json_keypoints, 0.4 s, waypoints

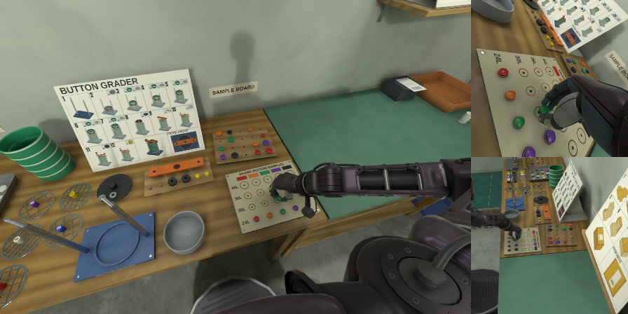R 336 -255 36, 0 0 -100, 87 50 0, 12, tips 12 26 105, 20 51 105, 5 50 106, -8 35 49, -18 35 44. Base. Head -20 51. Camera 121 -29 582, 59 -21 -78, -34 -94 0
{"arm": {"points": [336.1, -255.0, 155.7, 321.9, -263.0, 35.7, 349.8, -246.9, 35.7], "thumb": [12.0, 26.0, 104.8], "index": [20.0, 51.4, 105.2], "middle": [5.4, 50.2, 105.6], "ring": [-8.2, 35.0, 48.7], "little": [-18.3, 34.8, 43.9]}, "base": [0.0, 0.0, 0.000], "head": [-0.350, 0.889]}

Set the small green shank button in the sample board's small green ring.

{"arm": {"points": [337.8, -254.9, 155.0, 328.9, -259.9, 35.0, 346.3, -249.9, 35.0], "thumb": [13.0, 35.5, 102.5], "index": [19.2, 46.7, 103.7], "middle": [5.2, 45.4, 103.8], "ring": [-8.3, 34.3, 49.4], "little": [-17.9, 34.1, 44.5]}, "head": [-0.348, 0.889]}
